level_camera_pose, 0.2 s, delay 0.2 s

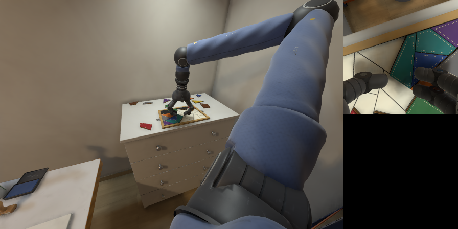R 56 406 654, -1 100 1, -100 -1 4, 41, tips 0 -32 159, 15 31 160, -15 31 161. Base. Head -51 32. Camera 433, 0 53 85, 100 0 0
R514601413499600501400499504041t500500500i500500500m500500500 B500500500 E500500

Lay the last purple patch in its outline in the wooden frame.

R513599418500600500400500504029t500507500i500494500m500494500
